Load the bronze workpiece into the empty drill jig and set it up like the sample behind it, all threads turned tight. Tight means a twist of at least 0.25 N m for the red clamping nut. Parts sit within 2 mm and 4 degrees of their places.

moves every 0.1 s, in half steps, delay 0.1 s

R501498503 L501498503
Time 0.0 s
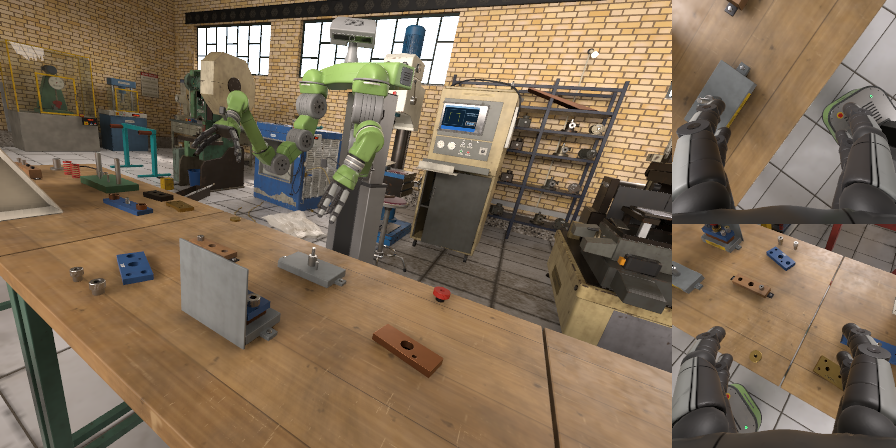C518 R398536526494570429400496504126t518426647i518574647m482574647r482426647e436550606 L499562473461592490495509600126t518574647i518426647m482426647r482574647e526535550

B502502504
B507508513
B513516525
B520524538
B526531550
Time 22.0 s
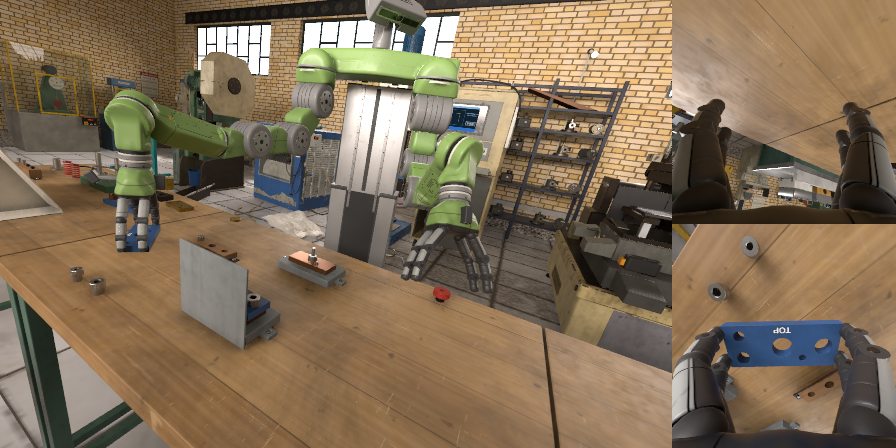C518 R399569412500600499473500596126t518427646i518569648m482569648r482427646e441517478 L559561378496588453598513515126t518575647i518425647m482426647r482574646e570540477

R606478524501578498500
R606486524504580497500
R606492524504582497500e554510530 Le499502497
R606492524501582498500
R606494527501584498500
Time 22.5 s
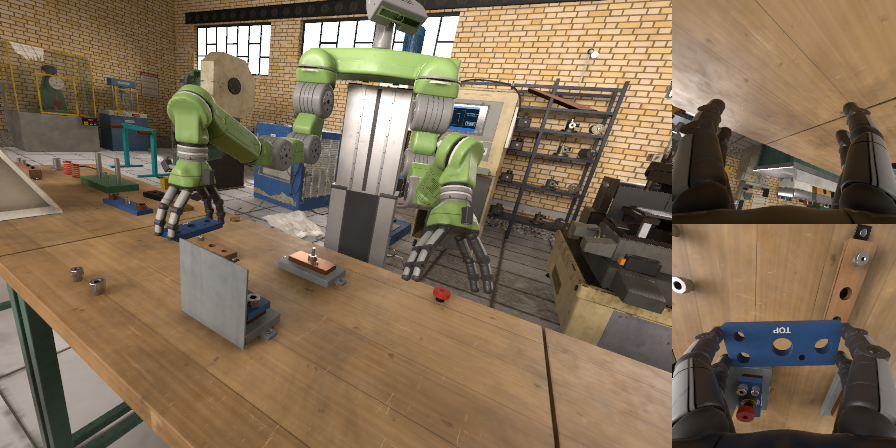C518 R430564419500600499552501585125t518427646i518569648m482569648r482427646e460526489 L559561378496588453598513515126t518575647i518425647m482426647r482574646e569540477

R606496527501584498500
R606494524501582498500
R606494524501580498500i500456503m500455503
R606496524501578498500
R606496527501576498500
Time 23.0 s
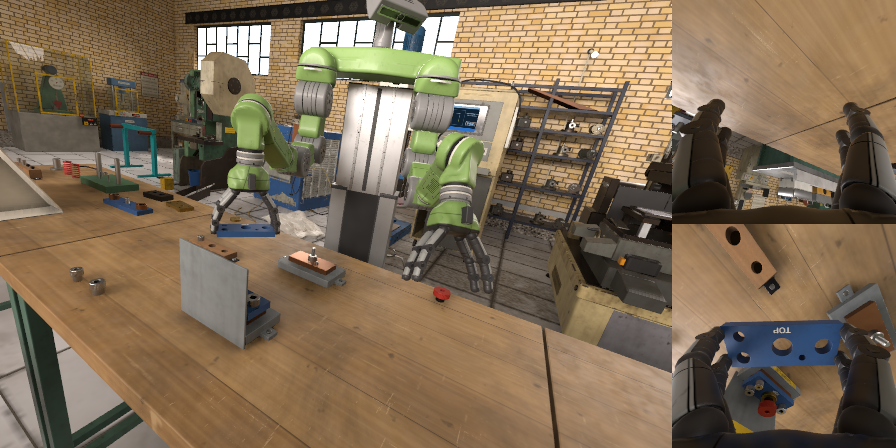C518 R459564426499600499597501524126t518427646i518569648m482569648r482427646e472530498 L560562378495588453598513515126t518575647i518425647m482426647r482574646e569540477

R606496527501574498500
R605500526501570498500
R601504524501562498500
R595508523501554498500
R570514518499536497500
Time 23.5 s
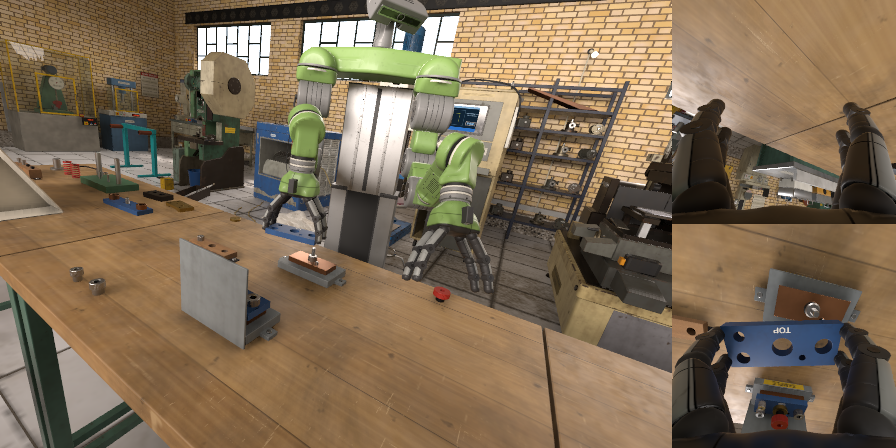C518 R484565432499600500594501465126t518427646i518569648m482569648r482427646e480531504 L560562378495588453598513515126t518575647i518425647m482426647r482574646e569540477

R543518512499518497500
R521512507
R505506503
hold
R499498502
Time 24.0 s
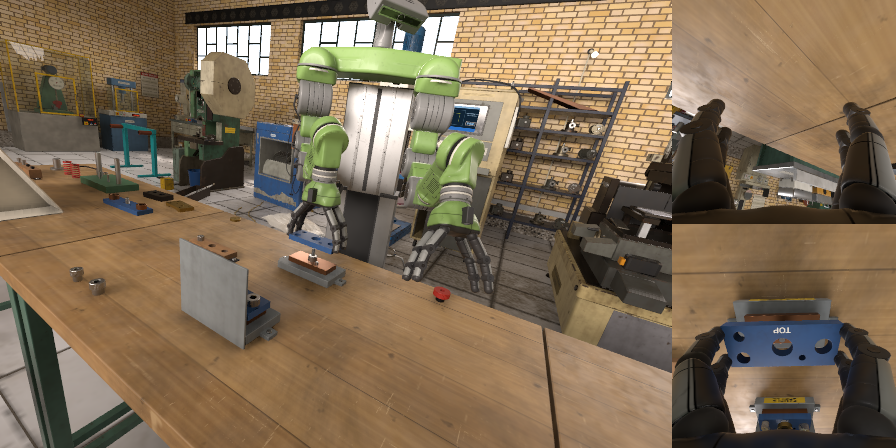C518 R495570435500600500586500449126t518427646i518569648m482569648r482427646e483535506 L560562378495588453598513515126t518575647i518425647m482426647r482574646e569540477

hold
hold
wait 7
R498496504
hold
R498494504
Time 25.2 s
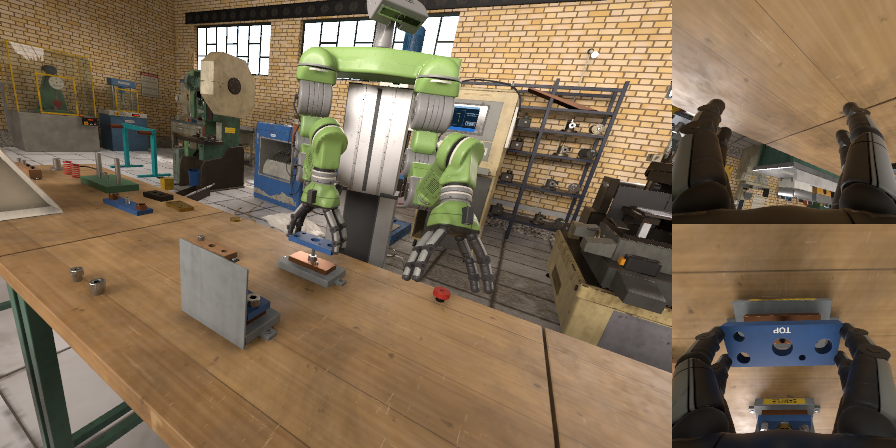C518 R495571435500600500586500449126t518427646i518569648m482569648r482427646e483536506 L560562378495588453598513515126t518575647i518425647m482426647r482574646e569540477

hold
Rm500456503r500551504
R499498502
R499512502
R499528502e499516502
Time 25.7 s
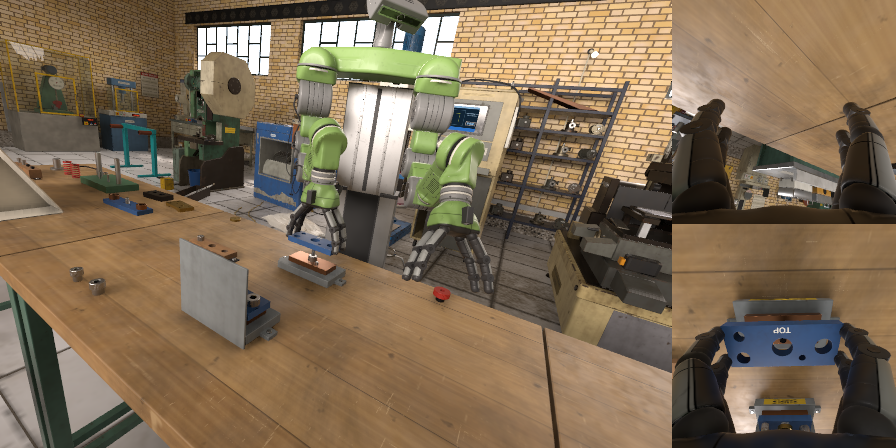C518 R495572434500600500586500449126t518427646i518569648m482569648r482427646e483537506 L560562378495588453598513515126t518575647i518425647m482426647r482574646e569540477

R499530502e497510505
R499526502e497506505
R499516502e498504504
R498512504e498504504
R500512504e498502504
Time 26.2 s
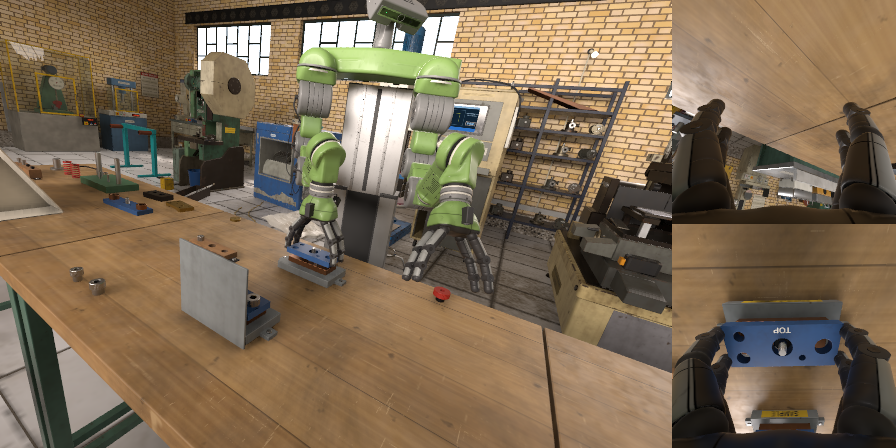C518 R495579434500600500586500449126t518427646i518569648m482569648r482427646e482539507 L560562378495588453598513515126t518575647i518425647m482426647r482574646e569540477

R500510504
R500504504
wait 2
R500502504t500517505i500467505m500467505r500538506
Rt500506502i500489503m500489503r500513504
R500500504t500499500i500501500m500501500r500499500
Rt500499500i500501500m500501500r500499500
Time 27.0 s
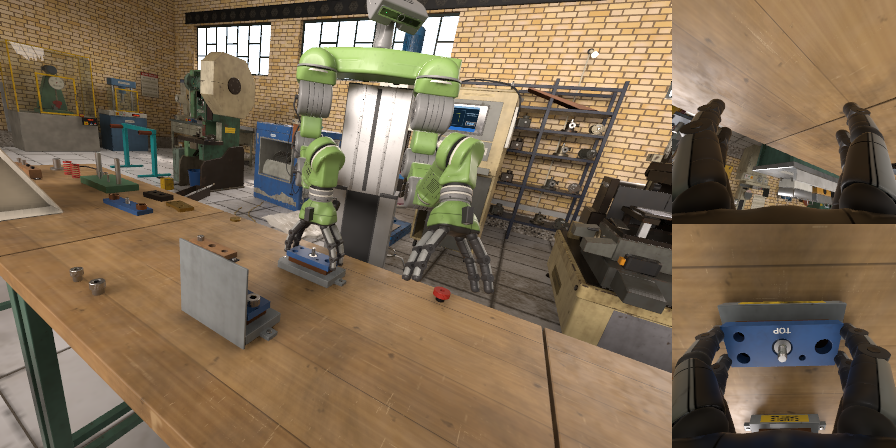C518 R495581434500600500586500449126t518425646i518571647m482571647r482425646e482540508 L560562378495588453598513515126t518575647i518425647m482426647r482574646e569540477

Rt500499500i500501500m500501500r500499500
Rt500498500i500501500m500501500r500499500
R499498502t500495498i500505498m500505498r500496498
Rt500494496i500509495m500509495r500494496
Rt500496497i500507496m500508496r500495497
hold
Ri500502499r500499500
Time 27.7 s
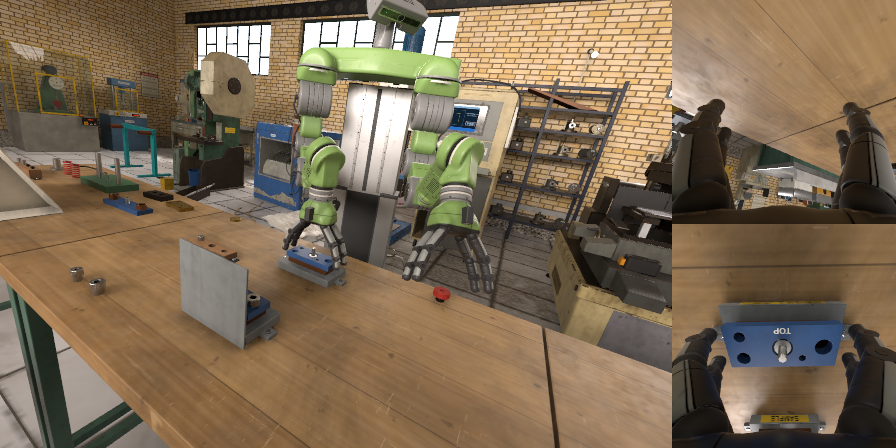C518 R495581434500600500586500449126t518419642i518580643m482580643r482419642e482540508 L560562378495588453598513515126t518575647i518425647m482426647r482574646e569540477

hold
R498494504t500508505i500499501m500497502r500502501
R498476504t500513505i500493504m500491504r500508505
R497456501500498500500t500512504i500488504m500487504r500512504e500464496 Le499502497
R474440493499484502500t500508501i500488503m500488502r500512503
R448434483497468505500t500502500i500489501m500489501r500511501
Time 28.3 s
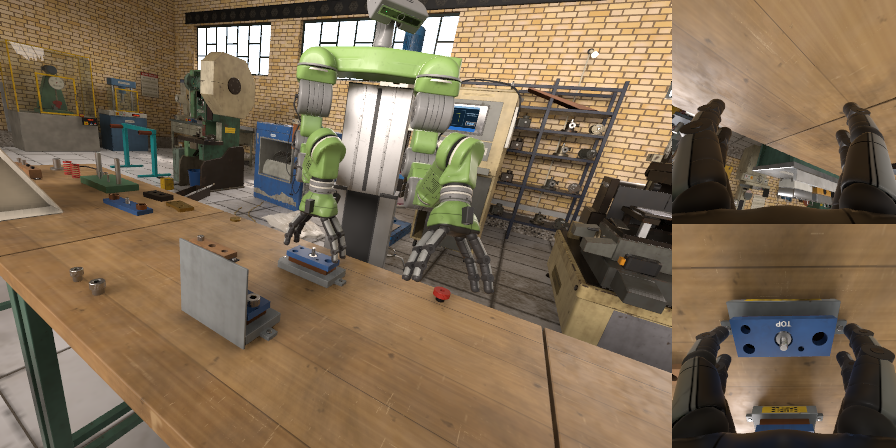C518 R494575434500600500587500451125t518431647i518572646m482571647r482428646e482536507 L560561378495588453598513515126t518575647i518425647m482426647r482574646e569540477

R419456474495448509500t500501500i500489500m500489500r500512500
R395478463493432512500t500502500i500489500m500489500r500511500
R384492457494424515500t500508500i500489500m500489500r500511500
R385494455495420518500t500510500i500489500m500489500r500511500
R386496453496416520500t500510500i500489500m500489500r500511500
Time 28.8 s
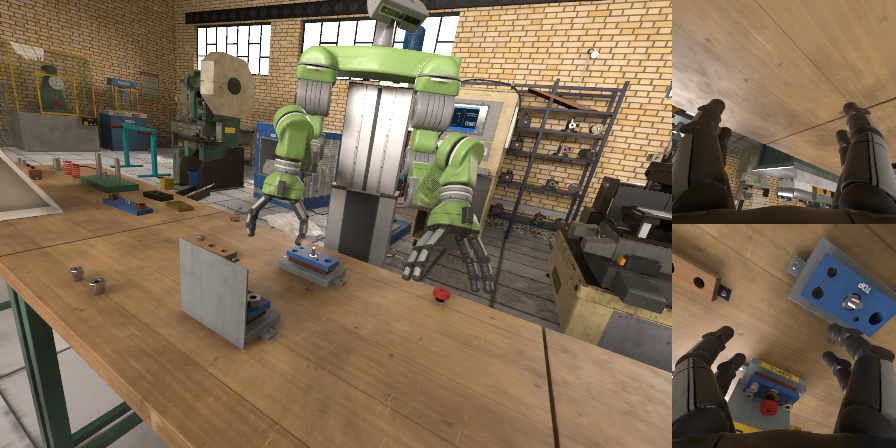C518 R468567424492599493599508507101t518438647i518555647m482554647r482445647e477527503 L560562378495588453598513515126t518575647i518425647m482426647r482574646e569540477

R386498453499412522500t500508500i500489500m500489500r500511500
R387498452500410525500t500508500i500489500m500489500r500512500
R389496448501410528500t500509500i500488500m500489500r500512500
R390494446501410530500t500509500i500488500m500488500r500512500
R392494443505410532500t500510500i500488500m500488500r500512500
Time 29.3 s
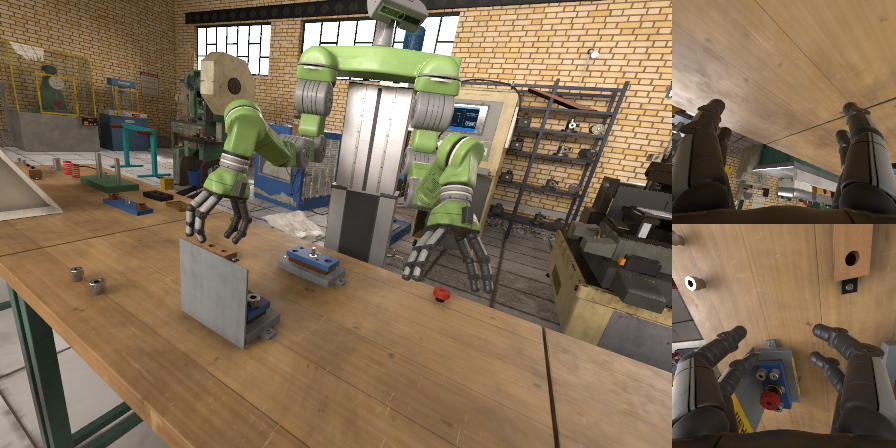C518 R437566409482597483557525578069t518452647i518538647m482537647r482462647e468523494 L560562378495588453598513515126t518575647i518425647m482426647r482574646e569540477

R393494441507410533500t500509500i500495500m500495500r500505500
R395494442508412534500t500510500i500495500m500495500r500505500
R394498439509414537500t500512500
R396504440511418538500t500503499i500493499m500493499r500507499
R403516444512426536500t500511497i500482495m500483495r500518495
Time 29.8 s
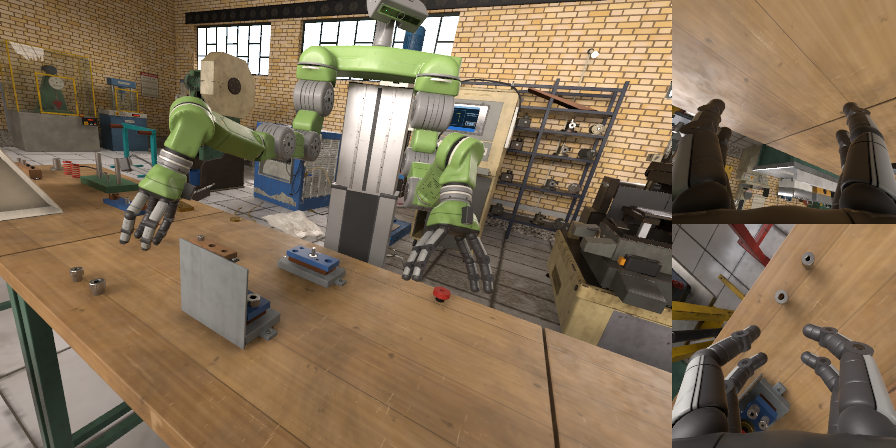C518 R404566390470591472464517592043t518469647i518528647m482527647r482473647e454515479 L560562378495588453598513515126t518575647i518425647m482426647r482574646e569540477

R415528451511436534500t500502500i500499500m500499500r500501500e458492461 Le499498497
R443534466506452526500t500509498i500494498m500494498r500506498e473512474 Le499496497
R475534484502470517500t500499501i500509502m500509502r500491502e490518490
R494520494500486509500m500507501e497512496
Re499506497 Le500500496
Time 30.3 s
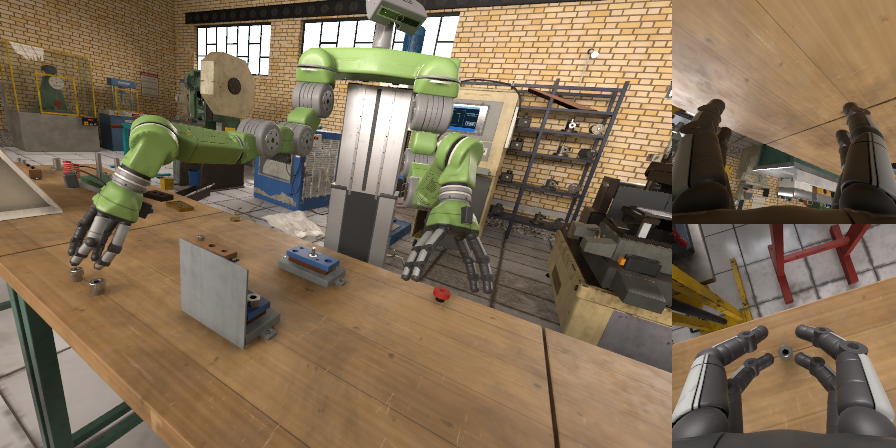C518 R390574382464587466431500572032t518474646i518522645m482522646r482478645e447515473 L559562378496588453598513515126t518575647i518425647m482426647r482574646e569540477

hold
hold
hold
hold
hold
hold
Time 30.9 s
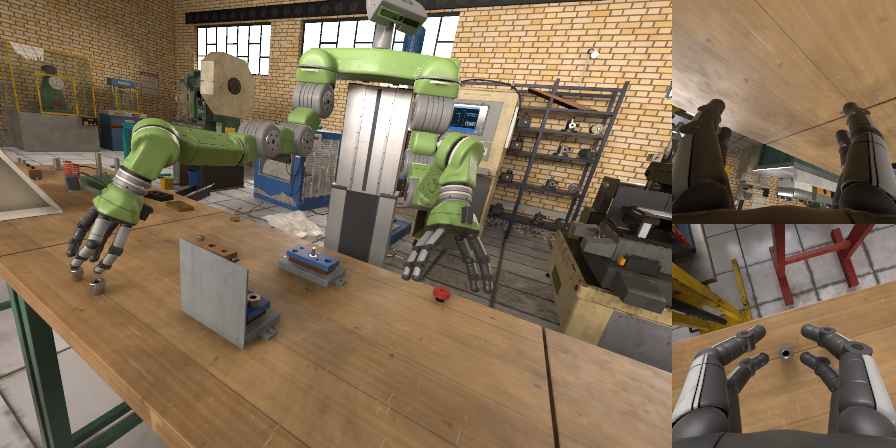C518 R390574382464587465431500572038t518473647i518527646m482527646r482473646e447516473 L560562378495588453598513515126t518575647i518425647m482426647r482574646e569540477

hold
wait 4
R499520502
R496542503
R497544505
R500534504
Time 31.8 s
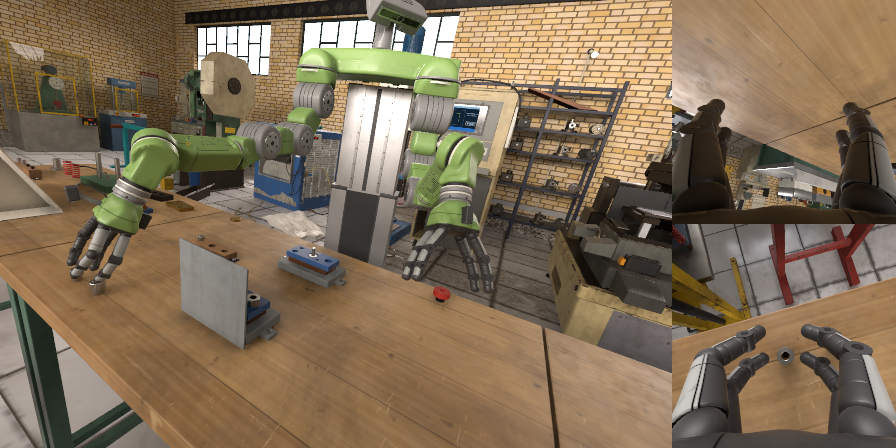C518 R390580382464587465431500572038t518473647i518527646m482527646r482473646e447517473 L560562378495588453598513515126t518575647i518425647m482426647r482574646e569540477

R501518503
hold
hold
hold
hold
R501502503t500505500i500496500m500496500r500504500
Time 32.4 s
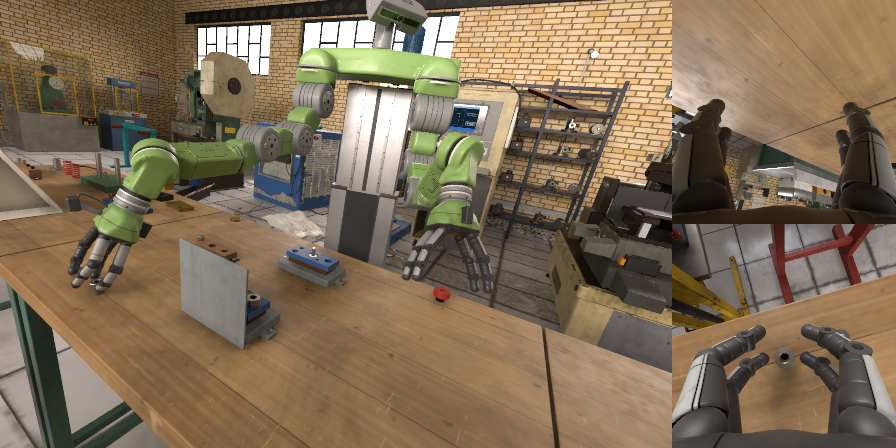C518 R390584382464587465431500572038t518473647i518527646m482527646r482473646e447519473 L560562378495588453598513515126t518575647i518425647m482426647r482574646e569540477

R503506504
Rt500505500i500495500m500496500r500504500
Rt500505500i500496500m500496500r500504500
Rt500505500i500496500m500496500r500504500
R501498503t500505500i500496500m500496500r500504500
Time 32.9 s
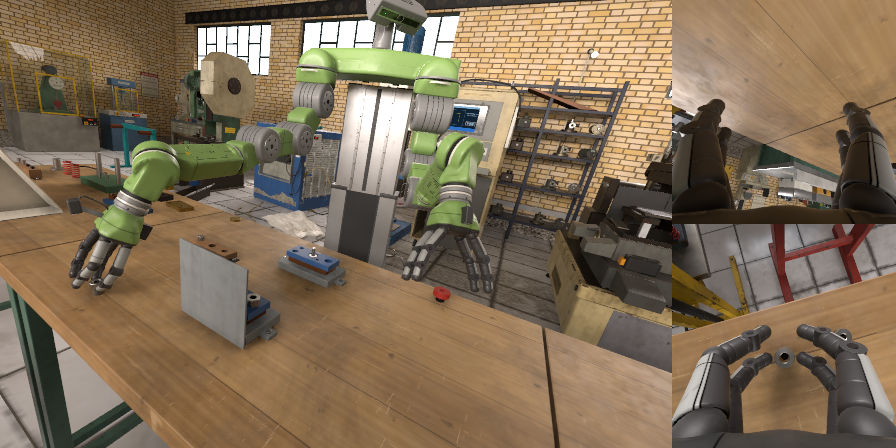C518 R390585382464587465431500572024t518481647i518521646m482522646r482479646e447519473 L560562378495588453598513515126t518575647i518425647m482426647r482574646e569540477

Rt500505500i500496500m500496500r500504500
Rt500505500i500496500m500496500r500504500
Rt500505500i500496500m500501500r500499500
Rt500505500i500496500m500501500r500499500
Rt500505500i500496500
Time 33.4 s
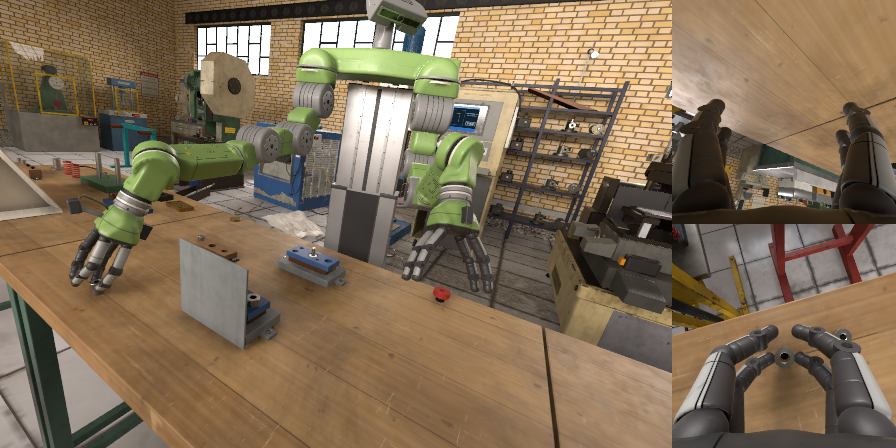C518 R390585382464587465431500572012t518488647i518516646m482520647r482480647e447519473 L560562378495588453598513515126t518575647i518425647m482426647r482574646e569540477

Rt500505500i500496500
Rt500505500i500495500
Rt500505500i500495500
Rt500503500i500495500
Ri500495500
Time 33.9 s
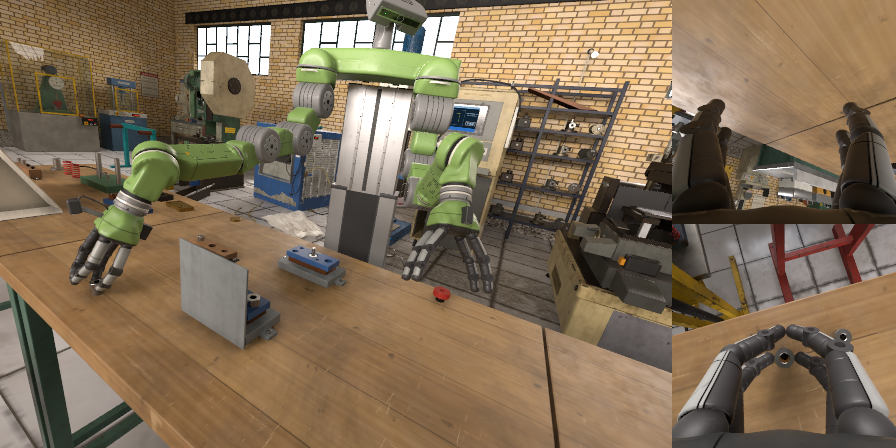C518 R390585382464587465431500572000t518495647i518510647m482521647r482480647e447519473 L560562378495588453598513515126t518575647i518425647m482426647r482574646e569540477

Ri500495500
Rt500504499i500495498m500495499r500505499
Rt500501500i500496499m500497500r500503500
Rm500498500r500502500
Rt500504497i500493497m500495498r500505498
hold
Rt500506498i500492497m500494498r500506498
hold
R501494503
R501482503t500504498i500493497
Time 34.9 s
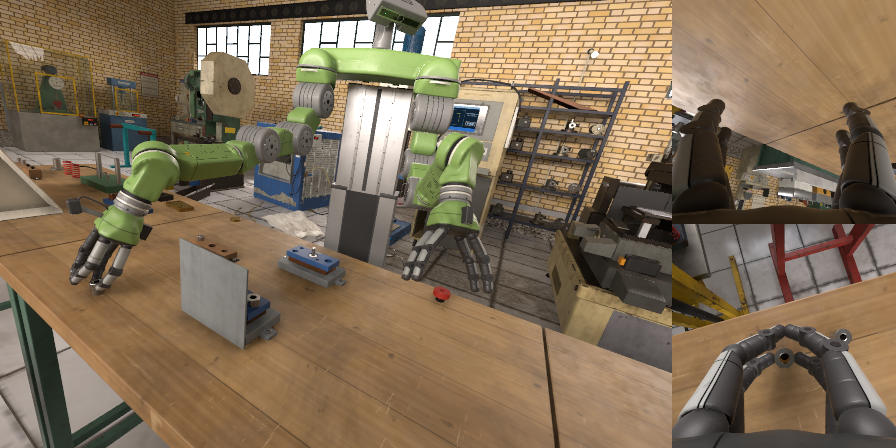C518 R390585382464587465431500572000t518495647i518507647m482519646r482481646e447519473 L559562378495588453598513515126t518575647i518425647m482426647r482574646e569540477

R503466504500498500500
R507440504500494500500i500493497
R518422508500488500500
R548428520500482500500i500494497
R580450533502480501500t500503498
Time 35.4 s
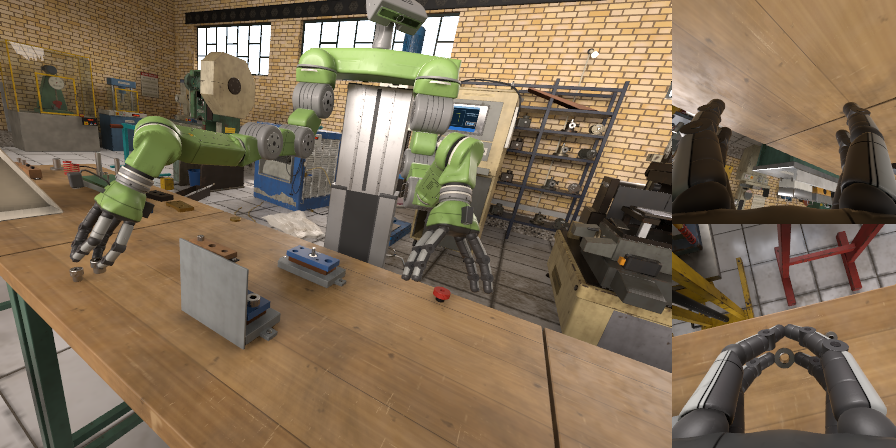C518 R393571383466586462426500567000t518495647i518507647m482519646r482481646e448517475 L559562378495588453598513515126t518575647i518425647m482426647r482574646e569540477

R596472537503478499500
R601484537501478498500
R602494538501476498500i500495498
R604498539503474499500
R604500539503474499500
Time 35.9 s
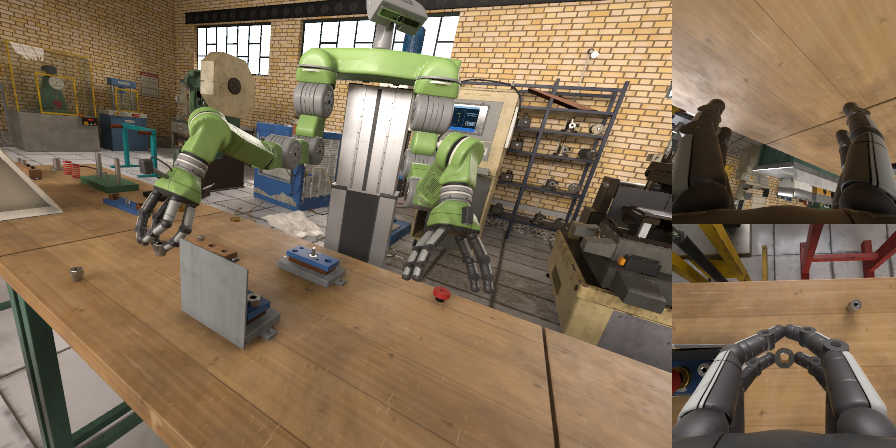C518 R419565393475586456413500550000t518495647i518507647m482519646r482481646e460524490 L560562378495588453598513515126t518575647i518425647m482426647r482574646e569540477

R602500538501474498500t500503498
R602502538501474498500
R604502539501474498500
R601500540501474498500i500496498
R601500540503474499500
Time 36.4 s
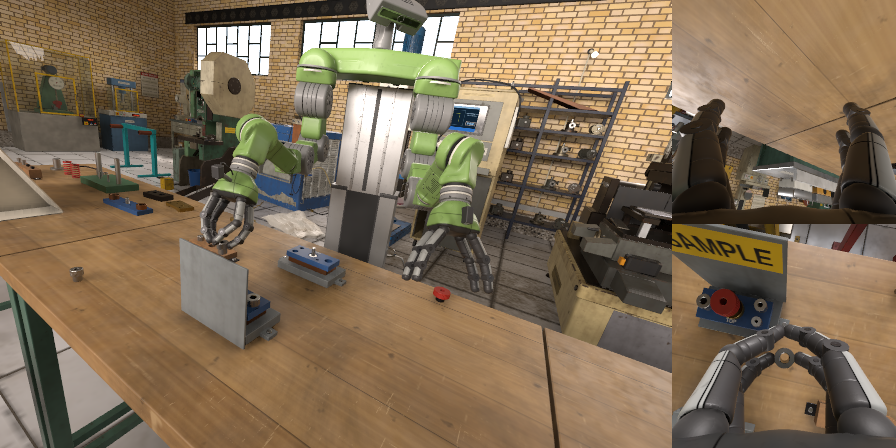C518 R450565404487586451403500525000t518494646i518507647m482519646r482481646e472530508 L560562378495588453598513515126t518575647i518425647m482426647r482574646e569540477

R602502538503474499500
R602502538501474498500t500503499
R601500540501476498500
R602502542501476498500
R603502541501476498500
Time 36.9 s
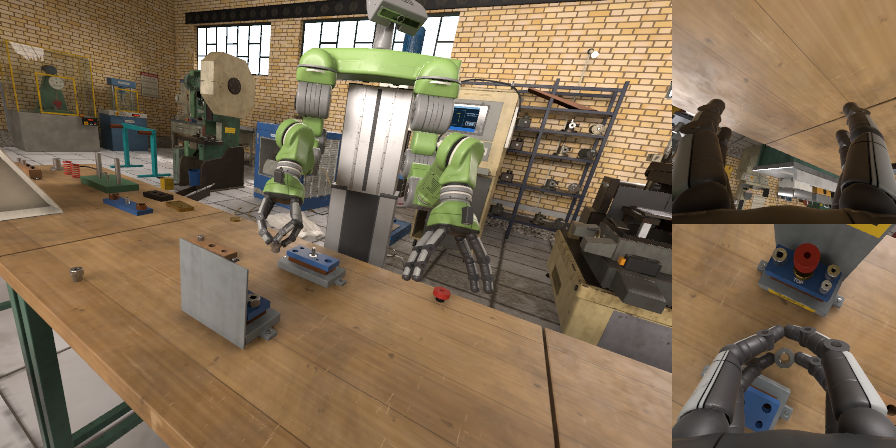C518 R475565413497587450400499505000t518494646i518507647m482519646r482481646e477532518 L560562378495588453598513515126t518575647i518425647m482426647r482574646e569540477

R601506540501478498500
R600510539500480500500t500502498
R592514537500482500500
R569518529501488498500
R542524519501492498500
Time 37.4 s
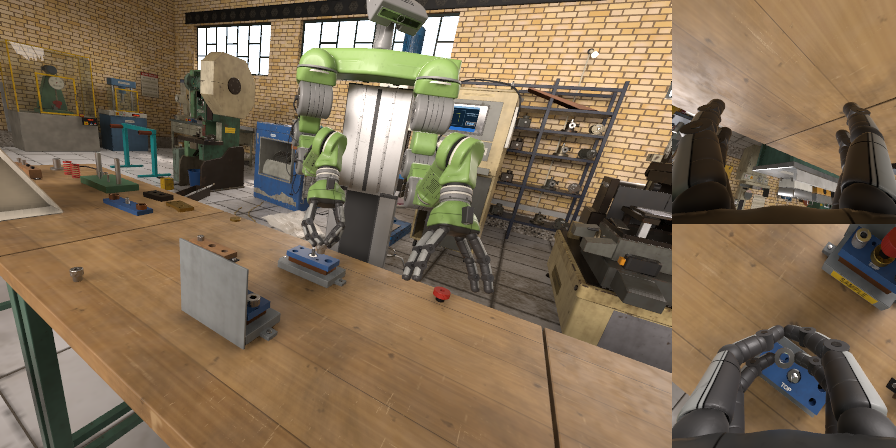C518 R503568424506587450401499486000t518494646i518507646m482519646r482481646e480534527 L560562378495588453598513515126t518575647i518425647m482426647r482574646e569540477

R520518509t500503499
R507510504
hold
R498502504
hold
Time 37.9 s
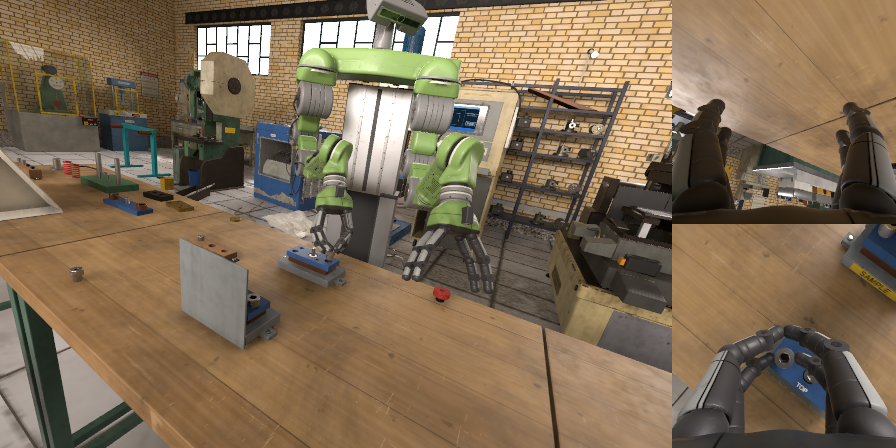C518 R506571425507587451401500484000t518494646i518507646m482519646r482481646e480535528 L560562378495588453598513515126t518575647i518425647m482426647r482574646e569540477

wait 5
Ri500497499
hold
Rt500502499
hold
hold
hold
hold
R499500502
hold
R499498502
Rt500503499
hold
hold
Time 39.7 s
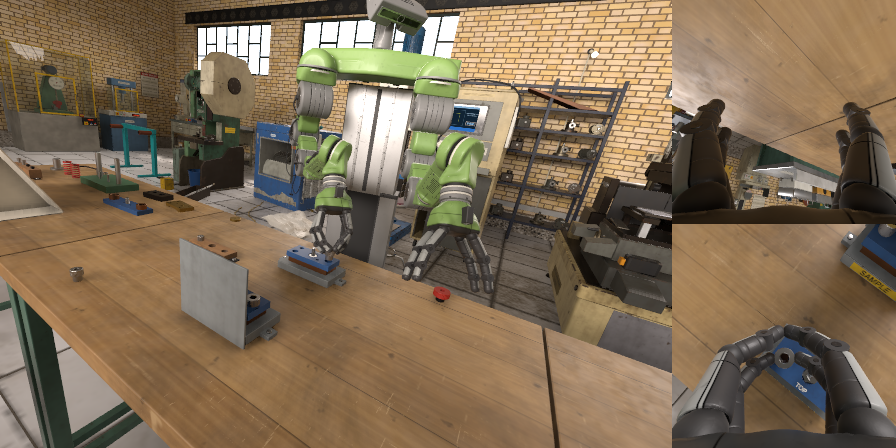C518 R505571425508587451401500484000t518494646i518507646m482519646r482481646e479535528 L560562378495588453598513515126t518575647i518425647m482426647r482574646e569540477

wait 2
R499500502
R498502504e500512496 Le500498500
R498506504e502518496 Le500496500
R499508502
R499506502
R499504502
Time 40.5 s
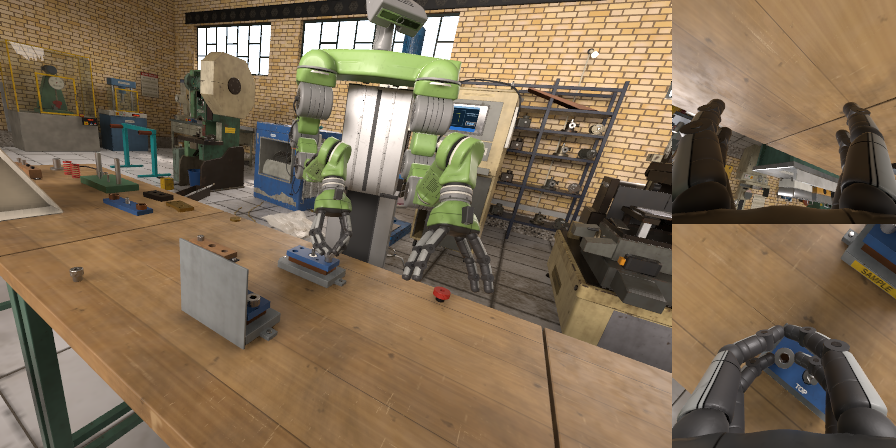C518 R505573425508587451401500484000t518494646i518507646m482519646r482481646e480538528 L560562378495588453598513515126t518575647i518425647m482426647r482574646e569540477

hold
hold
hold
R501504503
R501508503
R499508502
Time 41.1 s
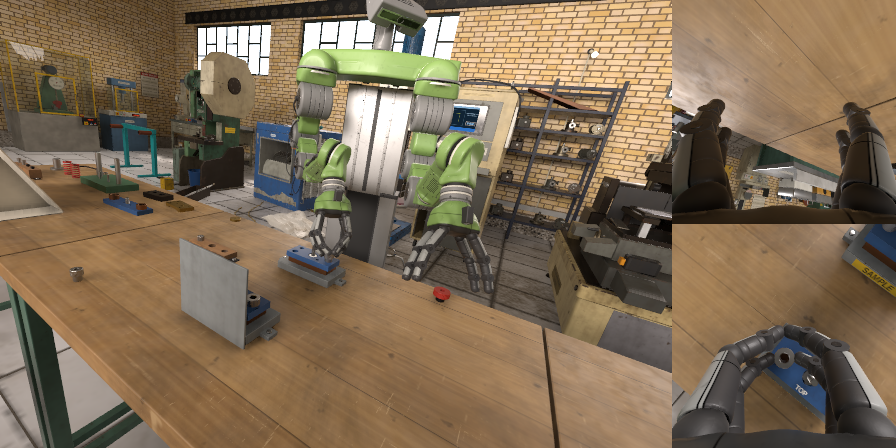C518 R505574425507587451401500484000t518494646i518507646m482519646r482481646e479538528 L560562378495588453598513515126t518575647i518425647m482426647r482574646e569540477

R499506502t500502499m500495499
Rt500496500i500503499m500498499r500502499
Rt500485501i500514501m500503500r500497500
Rt500479500i500521501m500506500r500494500
Rt500483500i500518501m500506500r500494500
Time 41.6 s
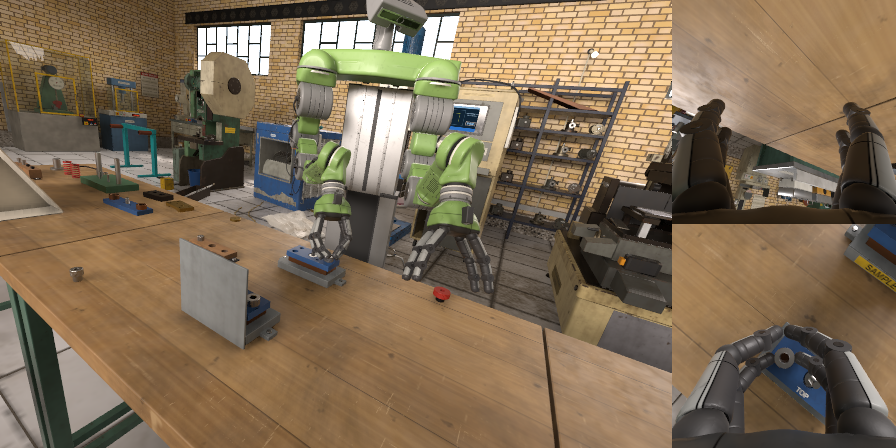C518 R505576425508587451401500484005t518489646i518510646m482520646r482480646e479539528 L560562378495588453598513515126t518575647i518425647m482426647r482574646e569540477

Ri500510500
Rt500498500m500502500
Ri500500499
Rt500501500
Ri500499500
hold
Rt500501500
Ri500499500
R499496502
R499476502
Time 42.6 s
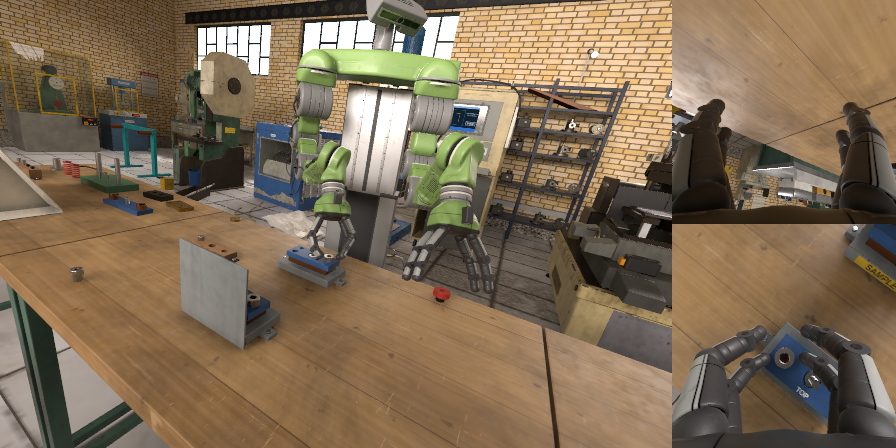C518 R505575425508587451401500484036t518474646i518526647m482526646r482475646e479538528 L560562378495588453598513515126t518575647i518425647m482426647r482574646e569540477

R493458501500502500500e501494489 Le500498500
R456458492503508499500e501498482 Le500496500
R418468480503514499500
R394482473503518499500
R384492470504522500500
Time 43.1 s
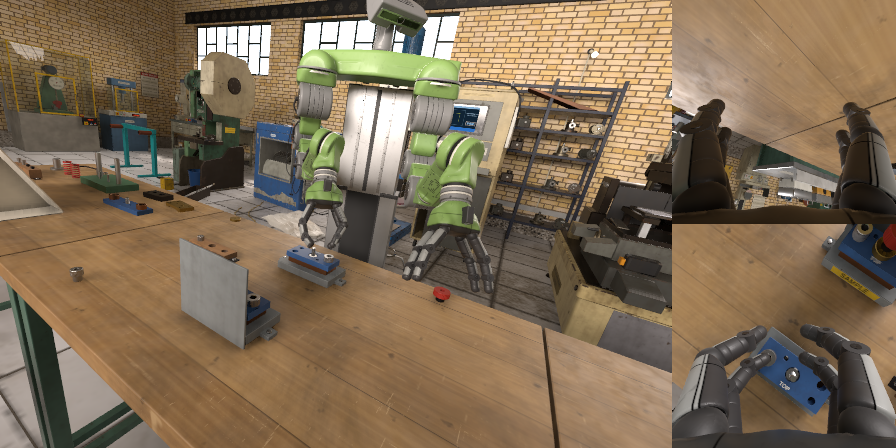C518 R496567422505587451401500490036t518474646i518526647m482526646r482475646e479537525 L560562378495588453598513515126t518575647i518425647m482426647r482574646e569539477

R379496470504524502500
R381498471502524501500
R381498471502526501500
R379498470502528501500
R379498470501530503500
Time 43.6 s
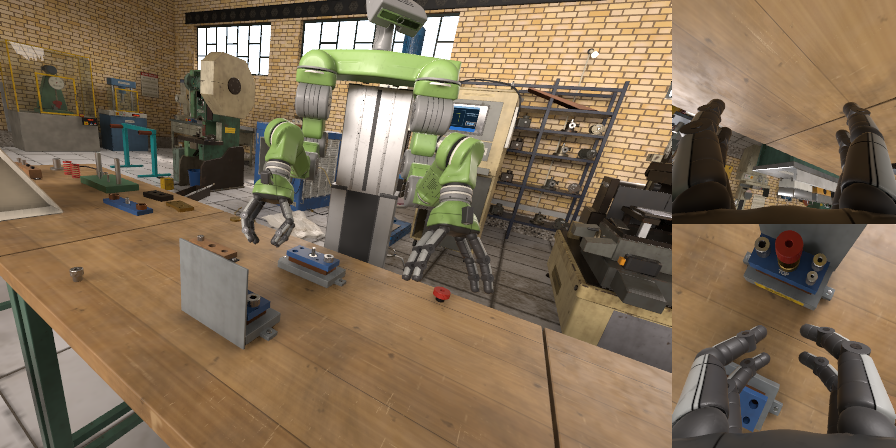C518 R463566413496589454401501512036t518474646i518526647m482526646r482475646e475535515 L560562378495588453598513515126t518575647i518425647m482426647r482574646e569539477

R381498471501530503500
R381498471501528503500
R381498471498528504500
R380498473498530504500
R380498473498530504500
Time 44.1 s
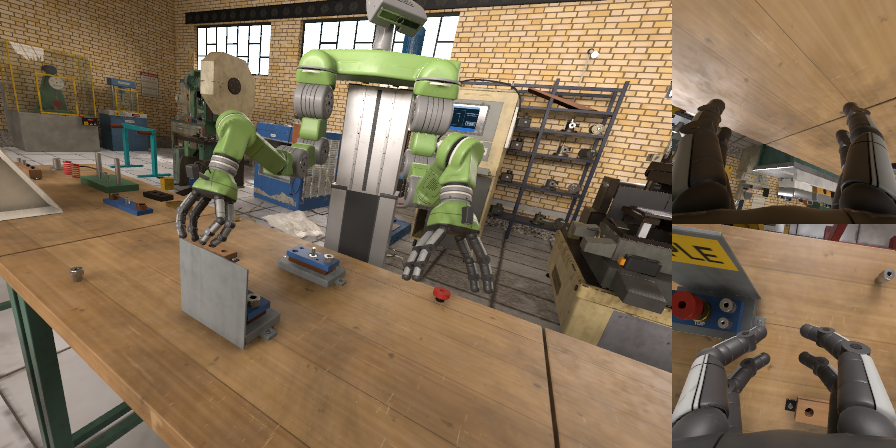C518 R430566405483589458407500538036t518474646i518526647m482526646r482475646e465532501 L560562378495588453598513515126t518575647i518425647m482426647r482574646e569539477

R381498471496528503500
R381498471496526503500
R381500471495526504500
R383504472495524504500
R391512474495522504500
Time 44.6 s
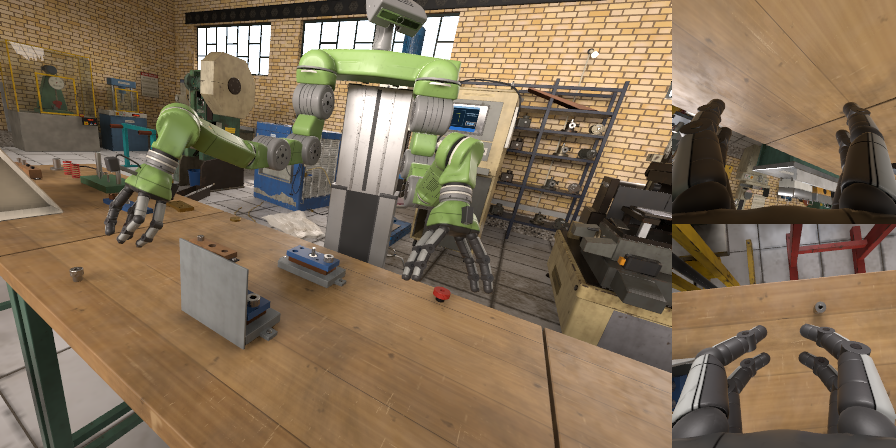C518 R396567396472589463420500560036t518474646i518526647m482526646r482475646e451525486 L560562378495588453598513515126t518575647i518425647m482426647r482574646e569539477

R403520477495520504500
R432526483495514504500
R464526491495508504500
R488518498
hold
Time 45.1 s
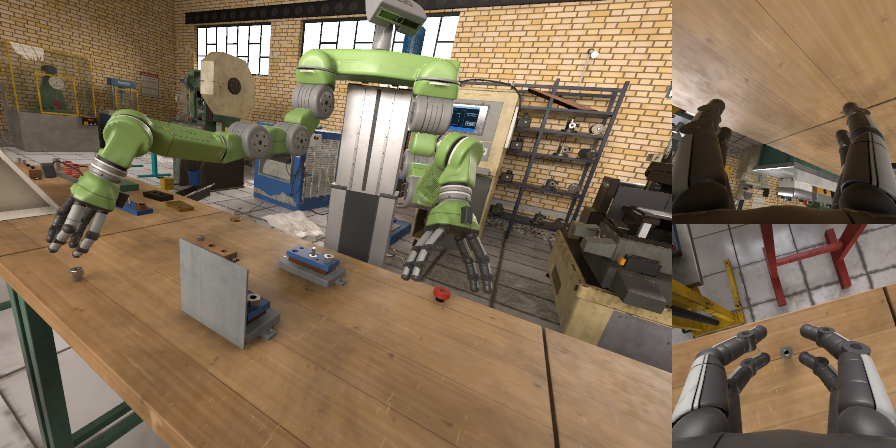C518 R373573391465587466431500572036t518474646i518526647m482526646r482475646e439518477 L559562378495588453598513515126t518575647i518425647m482426647r482574646e569539477

hold
R504498502500500500500
hold
hold
R504498502
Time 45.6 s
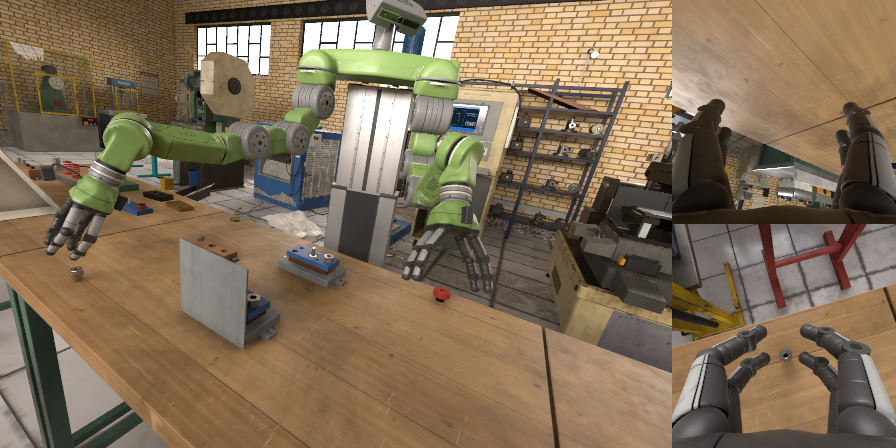C518 R373574391464587466431500572036t518474646i518526647m482526646r482475646e439518477 L559562378495588453598513515126t518575647i518425647m482426647r482574646e569539477

R504500502
R503512504
R500524504
R500532504
R501534503
